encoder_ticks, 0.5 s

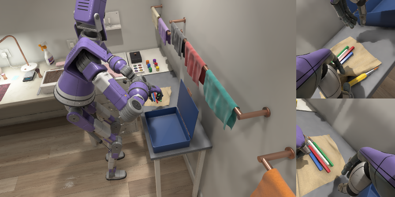R joints 65 43 -84 122 13 -68 67, 394 -58 809, 0 0 -100, 94 35 0, 22, tips 15 28 125, 21 65 126, 4 66 125, -12 66 122. L joints 25 40 -55 123 -4 -64 50, 326 81 749, -1 -1 -100, -96 30 0, 13, tips 17 -27 106, 17 -66 108, 6 -44 74, -10 -40 66. Torso joints 459. Base. Camera 232 -1137 1757, 8 75 -65, 99 -16 -6
2788,2537,1095,3439,2197,1270,2805,22,15,28,125,21,65,126,4,66,125,-12,66,122,2330,2500,1425,3446,2007,1320,2621,13,17,-27,106,17,-66,108,6,-44,74,-10,-40,66,459,0,0,2048

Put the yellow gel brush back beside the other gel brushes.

2788,2537,1095,3439,2197,1271,2805,22,15,28,125,21,65,126,4,66,125,-12,66,122,2325,2493,1423,3428,1997,1336,2623,13,18,-27,106,17,-66,108,6,-44,75,-10,-40,66,459,0,0,2048
